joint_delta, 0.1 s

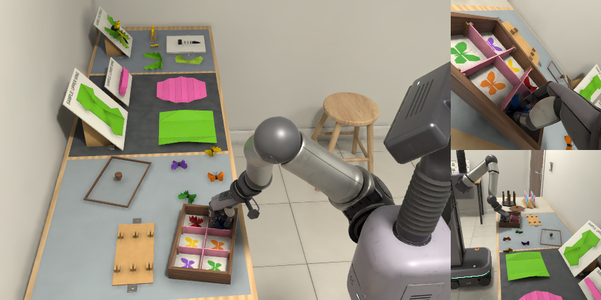R joints 134 -5 -42 135 -51 45 49, 369 -334 22, -4 1 -100, 97 -25 -4, 5, tips 13 26 104, 13 51 105, 5 36 61, -8 34 54. Torso joints 672. Base. Camera 471 540 982, -9 -78 -62, -99 10 3

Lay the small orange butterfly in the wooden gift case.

R509497498503492496506501t501501500i499501500m500500501r500500500 B500500500
